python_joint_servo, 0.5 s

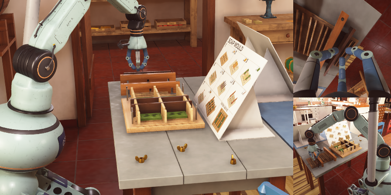R joints -48 32 83 -10 57 -35, 365 421 81, 0 1 -100, 4 100 1, 22, tips 0 -19 147, 16 9 146, -16 10 146. Torso joints 159. Base. Camera 209 -1676 622, 9 95 -31, 99 -10 -3
arm.servo_j([-0.842, 0.565, 1.444, -0.168, 1.001, -0.606])
arm.gripper.move(0.022)
arm.move_thumb(0.000, -0.019, 0.147)
arm.move_index(0.016, 0.009, 0.146)
arm.move_middle(-0.016, 0.010, 0.146)
torso.move(0.159)
base.move(0.000, 0.000, 0.000)

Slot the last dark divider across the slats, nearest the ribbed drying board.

arm.servo_j([-0.837, 0.592, 1.453, -0.171, 0.965, -0.604])
arm.move_middle(-0.016, 0.009, 0.146)
